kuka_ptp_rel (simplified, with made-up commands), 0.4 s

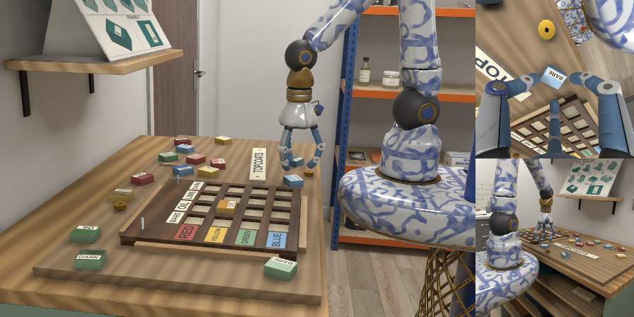R joints -18 3 -1 134 0 44 -100, 343 89 77, -1 0 -100, -45 89 0, 54, tips 0 -35 146, 30 17 146, -30 17 147. Torso joints 544. Base. Camera 334 1241 418, 12 -95 -28, -99 -14 3

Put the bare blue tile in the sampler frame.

PTP_REL {A1 0.07, A2 1.71, A3 0.02, A4 0.48, A5 0.03, A6 -2.18, A7 -0.08}
GRIP(53.5)
